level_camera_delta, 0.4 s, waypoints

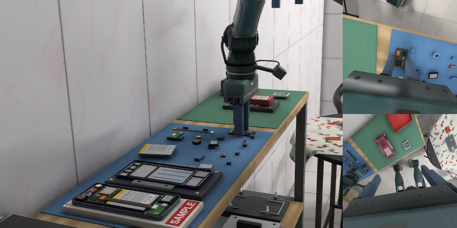R 301 101 1353, 0 100 0, 67 0 75, 110. L 148 367 1120, 0 100 1, -44 1 -90, 29. Camera 382, -1 28 96, 100 4 0

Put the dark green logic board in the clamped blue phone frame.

L500500500499502500512
